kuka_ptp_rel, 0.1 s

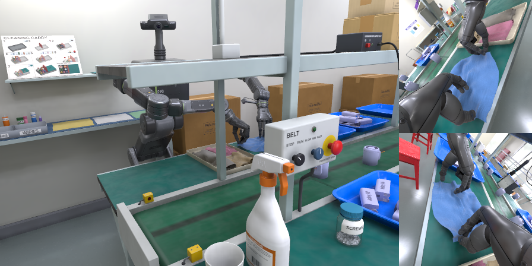R joints 73 -7 -90 75 50 -52 32, 436 238 32, 1 2 -100, 53 85 2, 0, tips 16 31 124, 22 44 124, 7 45 124, -10 43 56, -22 41 51. L joints 68 89 -89 107 99 -30 -27, 403 401 37, 1 -1 -100, -82 57 -1, 50, tips 15 -14 125, 24 -80 126, 7 -79 126, -10 -40 66, -21 -40 59. Torso joints 244. Base. Camera 1482 -620 461, -83 49 -27, 51 86 -5

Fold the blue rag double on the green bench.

L: PTP_REL {A1 -0.33, A2 0.32, A3 -0.21, A4 0.81, A5 -1.55, A6 0.71, A7 1.72}
L: GRIP(49.9)
